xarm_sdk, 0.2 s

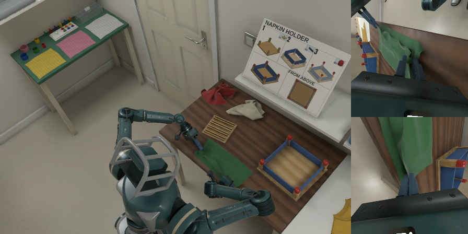R 397 -149 787, 66 -6 -75, 75 -6 66, 2. L 449 139 787, -3 -76 -65, 1 65 -76, 17. Base. Camera -169 -654 2369, 33 53 -78, 73 -67 -14
right.set_servo_cartesian([397.3, -149.3, 787.1, 138.6, 0.2, 85.5])
right.set_gripper_position(14)
left.set_servo_cartesian([448.7, 138.7, 786.5, -130.3, -0.6, 178.3])
left.set_gripper_position(134)
base.move(0.0, 0.0, 0.0)

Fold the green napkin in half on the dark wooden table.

right.set_gripper_position(18)
left.set_servo_cartesian([448.7, 138.9, 786.4, -130.3, -0.6, 178.3])
left.set_gripper_position(113)
base.move(0.1, 0.0, 0.0)
